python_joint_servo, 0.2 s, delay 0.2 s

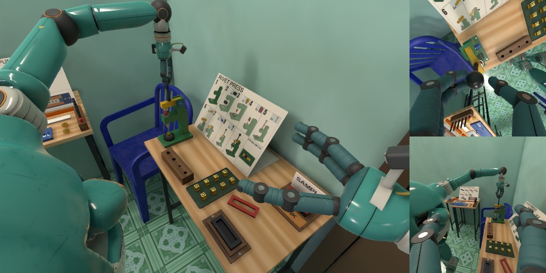R joints 52 38 12 100 -52 92 -129, 400 -148 453, -22 97 -7, 97 23 3, 126, tips 0 -75 146, 12 74 147, -12 74 147. L joints 110 87 -94 76 108 -94 69, 484 480 316, -2 2 -100, -53 -85 0, 37, tips 0 28 145, 12 -26 147, -12 -26 147. Torso joints 470. Base. Camera 191 -274 670, 41 65 -63, 85 -53 0
right.servo_j([0.906, 0.666, 0.208, 1.748, -0.906, 1.614, -2.244])
right.gripper.move(0.126)
right.move_thumb(0.000, -0.075, 0.146)
right.move_index(0.012, 0.074, 0.147)
right.move_middle(-0.012, 0.074, 0.147)
left.servo_j([1.918, 1.527, -1.638, 1.331, 1.880, -1.637, 1.196])
left.gripper.move(0.037)
left.move_thumb(0.000, 0.028, 0.145)
left.move_index(0.012, -0.026, 0.147)
left.move_middle(-0.012, -0.026, 0.147)
torso.move(0.470)
base.move(0.000, 0.000, 0.000)

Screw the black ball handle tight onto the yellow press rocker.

right.servo_j([0.911, 0.669, 0.210, 1.751, -0.904, 1.612, -2.239])
left.servo_j([1.967, 1.520, -1.706, 1.305, 1.918, -1.624, 2.046])
left.gripper.move(0.036)
torso.move(0.469)
